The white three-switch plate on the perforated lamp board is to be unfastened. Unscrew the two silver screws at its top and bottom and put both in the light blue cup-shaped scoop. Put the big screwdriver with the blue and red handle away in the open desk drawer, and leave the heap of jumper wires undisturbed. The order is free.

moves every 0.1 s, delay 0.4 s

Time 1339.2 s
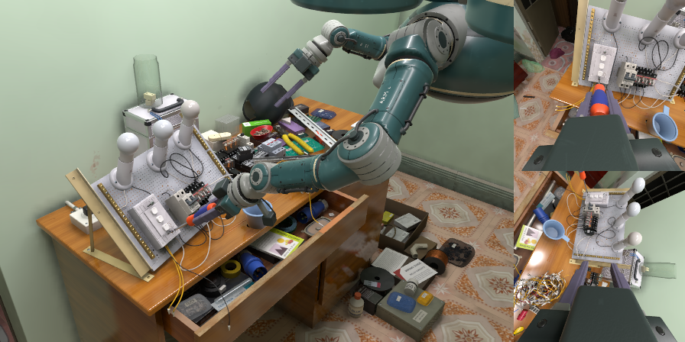C531 R510618552429569486431437535042e604592574 L469656470436567539540486591025e546588419

hold
hold
L499501500
L498502501
L497502502
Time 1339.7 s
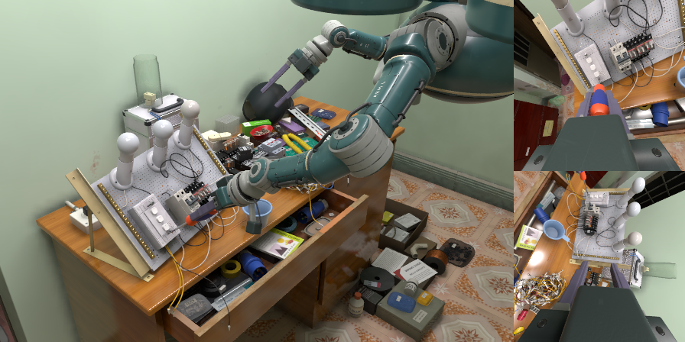C531 R510618552429569486431437535042e604592574 L468656470436567537568527568025e543585419

L498502501
hold
hold
L499501500516484491500
L499501500532467482500
L499501500541459477500
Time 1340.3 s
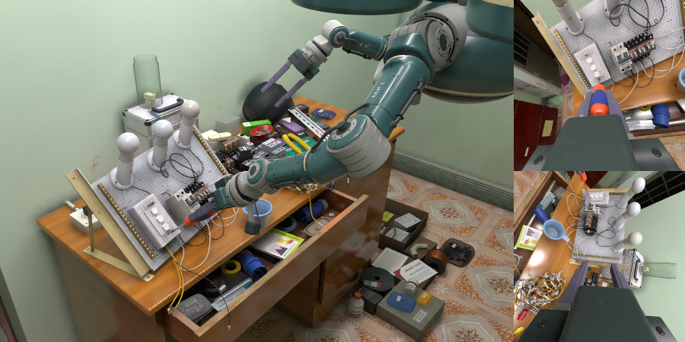C531 R510618552429569486431437535042e604592574 L468657471436567537568527568025e542585420

L499502500541458477500e517521504
L499502500541459477500
L500502500541458477500
L500502500542458477500
L500502500542458477500
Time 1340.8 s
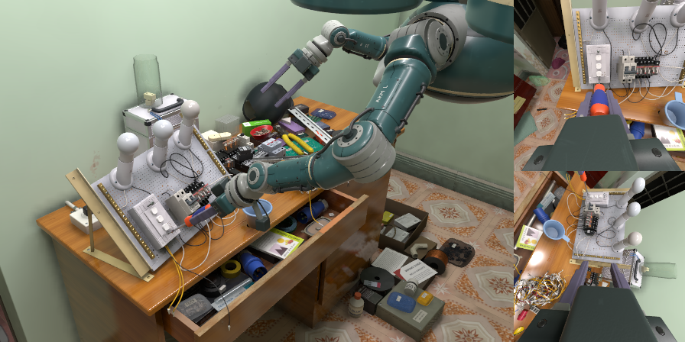C531 R510618552429569485431437535042e604592574 L468657470436567538540486590025e545588420

L500502501542458477500
L499501501541459477500
L500501501541459477500
L500501501541458477500e513523533
L500501502541458477500
